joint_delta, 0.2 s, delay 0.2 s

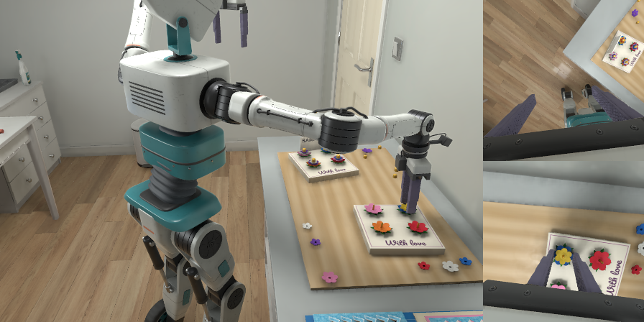R joints 70 91 -81 81 -90 77 40, 365 -633 902, 4 -4 -100, -76 -65 0, 42. L joints 150 21 -120 77 143 -101 46, 419 135 1280, 0 0 -100, 0 -100 0, 128. Torso joints 390. Base. Camera -651 -944 1560, 63 62 -46, 69 -73 -3

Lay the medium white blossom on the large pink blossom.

R503534519457520527398500
